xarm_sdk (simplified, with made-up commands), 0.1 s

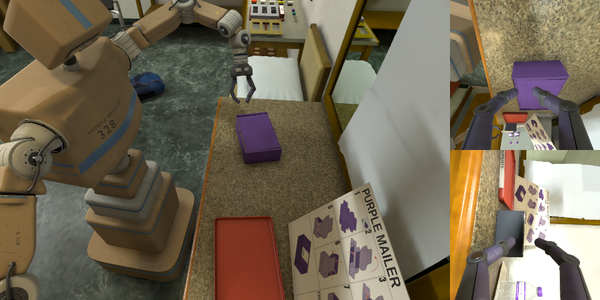R 468 -566 76, 87 49 0, 0 0 100, 32, tips 0 -25 146, 0 24 146. L 495 304 127, 15 -47 -87, 95 31 0, 22, tips 0 20 146, 0 -19 146. Base. Camera 571 -566 785, -12 65 -75, 99 17 0
right.set_servo_cartesian([467.6, -565.8, 76.4, 89.8, 0.0, 119.2])
right.set_gripper_position(218)
right.move_thumb(0.0, -24.8, 145.8)
right.move_index(0.0, 24.1, 146.2)
left.set_servo_cartesian([494.6, 304.0, 126.9, -179.8, 29.6, 108.3])
left.set_gripper_position(147)
left.move_thumb(0.0, 19.6, 146.1)
left.move_index(0.0, -18.8, 146.3)
base.move(0.0, 0.0, 0.0)

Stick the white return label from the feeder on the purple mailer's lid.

right.set_servo_cartesian([472.4, -562.4, 76.3, 89.8, -0.1, 119.2])
right.set_gripper_position(180)
right.move_thumb(0.0, -20.8, 145.8)
right.move_index(0.0, 20.1, 146.2)
left.set_servo_cartesian([494.0, 304.5, 126.8, -179.8, 29.6, 108.3])
left.set_gripper_position(149)
left.move_thumb(0.0, 20.1, 145.9)
left.move_index(0.0, -19.2, 146.4)
base.move(-0.2, -0.1, 0.0)
